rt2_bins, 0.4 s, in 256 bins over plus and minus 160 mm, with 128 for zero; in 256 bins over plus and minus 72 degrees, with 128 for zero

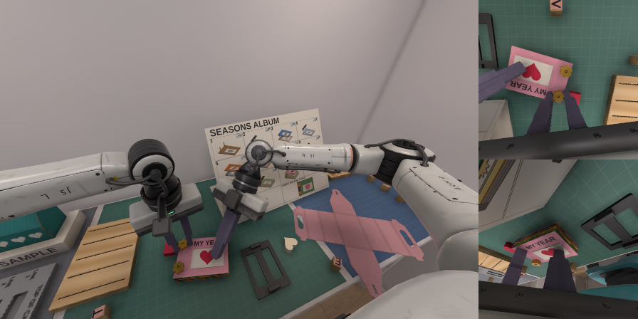R 349 -75 848, -31 58 -76, -88 -47 0, 0. L 410 -2 844, 0 0 -100, -7 100 0, 23. Base. Head -26 36. Camera 148 -38 1263, 73 -35 -58, -43 -90 0

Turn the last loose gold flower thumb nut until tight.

0 128 128 128 128 128 128 254 129 128 131 128 128 128 186 128 128 128 128 128
